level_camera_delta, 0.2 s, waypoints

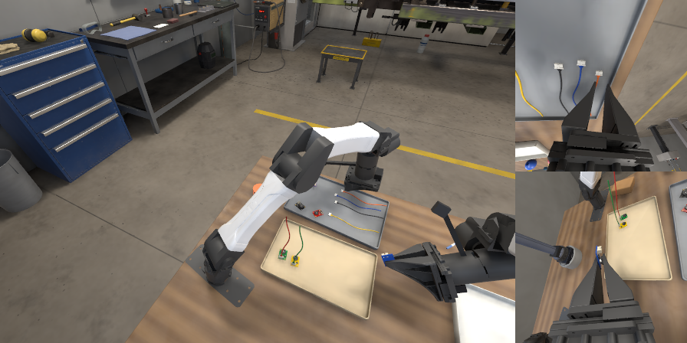R 277 485 230, -87 49 5, 24 33 91, 7. L 310 616 559, 20 98 8, 47 -17 87, 18. Camera 649, 0 70 72, 100 0 0

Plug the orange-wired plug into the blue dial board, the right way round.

R500500500500500500493 L498504500
